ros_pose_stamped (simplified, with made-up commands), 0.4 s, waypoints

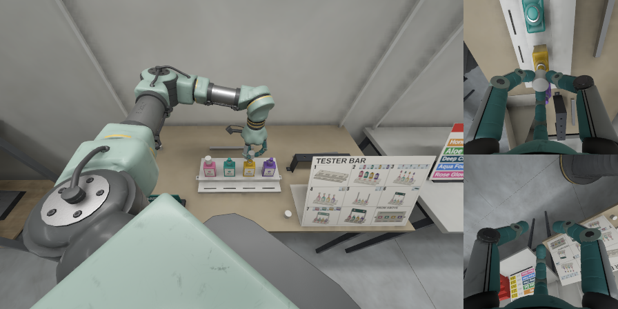R 334 -459 1219, 0 0 -100, 42 91 0, 44, tips 0 -30 147, 26 15 146, -26 16 147. L 478 251 1007, -1 0 -100, 50 87 0, 21, tips 0 17 146, 16 -9 146, -17 -10 146. Base. Head 38 50. Camera 86 46 1517, 51 40 -76, 61 -79 0
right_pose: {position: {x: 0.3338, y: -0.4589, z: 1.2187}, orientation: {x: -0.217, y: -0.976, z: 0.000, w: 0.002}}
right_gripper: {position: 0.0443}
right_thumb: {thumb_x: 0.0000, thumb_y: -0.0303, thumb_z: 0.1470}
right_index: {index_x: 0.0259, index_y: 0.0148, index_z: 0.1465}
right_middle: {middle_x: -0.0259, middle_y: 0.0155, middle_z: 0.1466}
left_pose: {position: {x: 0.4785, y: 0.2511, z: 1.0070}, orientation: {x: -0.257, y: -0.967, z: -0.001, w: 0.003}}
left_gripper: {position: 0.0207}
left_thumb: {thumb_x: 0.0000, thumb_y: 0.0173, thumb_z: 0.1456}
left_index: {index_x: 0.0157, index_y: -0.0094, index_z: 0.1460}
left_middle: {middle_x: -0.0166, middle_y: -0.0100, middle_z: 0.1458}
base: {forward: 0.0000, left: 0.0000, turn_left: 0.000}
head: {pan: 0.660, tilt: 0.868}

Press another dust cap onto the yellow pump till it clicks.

right_pose: {position: {x: 0.3341, y: -0.4592, z: 1.2185}, orientation: {x: -0.217, y: -0.976, z: 0.000, w: 0.002}}
right_index: {index_x: 0.0260, index_y: 0.0150, index_z: 0.1464}
right_middle: {middle_x: -0.0259, middle_y: 0.0154, middle_z: 0.1466}
left_pose: {position: {x: 0.4787, y: 0.2510, z: 1.0037}, orientation: {x: -0.257, y: -0.966, z: -0.005, w: 0.001}}
left_gripper: {position: 0.0057}
left_thumb: {thumb_x: 0.0000, thumb_y: 0.0027, thumb_z: 0.1379}
left_index: {index_x: -0.0033, index_y: 0.0001, index_z: 0.1357}
left_middle: {middle_x: 0.0014, middle_y: 0.0022, middle_z: 0.1348}
base: {forward: 0.0000, left: 0.0001, turn_left: 0.000}
